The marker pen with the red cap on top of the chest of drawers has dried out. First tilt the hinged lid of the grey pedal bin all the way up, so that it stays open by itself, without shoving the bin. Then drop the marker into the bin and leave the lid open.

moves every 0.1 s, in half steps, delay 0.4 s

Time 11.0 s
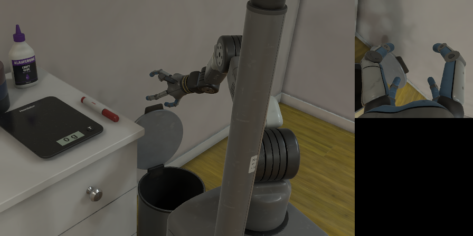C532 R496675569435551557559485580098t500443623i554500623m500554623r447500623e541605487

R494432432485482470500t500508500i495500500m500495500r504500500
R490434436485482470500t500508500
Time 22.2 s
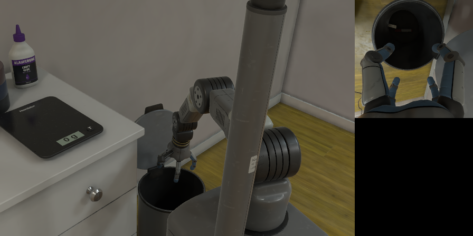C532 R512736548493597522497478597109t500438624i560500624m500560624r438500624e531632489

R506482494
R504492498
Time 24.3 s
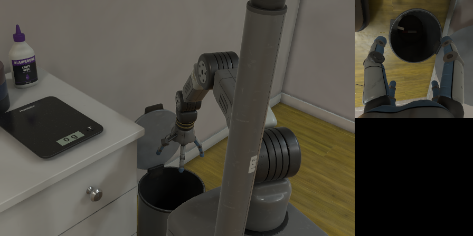C532 R515721543495599515496485599126t500427623i573500623m500573623r427500623e532617488

done
